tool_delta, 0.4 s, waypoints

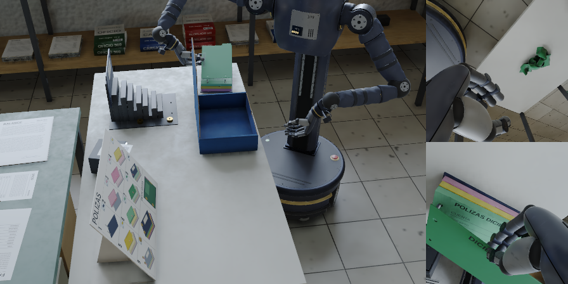R -71 1145 2059, 99 8 -12, -6 99 14, 0, tips 16 42 124, 22 53 126, 5 52 125, -12 50 121, -27 49 109. L 301 1309 1736, -97 21 9, -21 -98 2, 24, tips 15 -28 124, 21 -66 125, 4 -66 125, -12 -67 122, -28 -69 109. Base. Camera 2046, -1 62 78, 100 2 0

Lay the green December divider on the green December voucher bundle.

R508506501497500501501t502527487i497481492m500496498r501495497l500500500 L500500500500500500501t500500500i500500500m500500500r500500500l500500500 B500500500
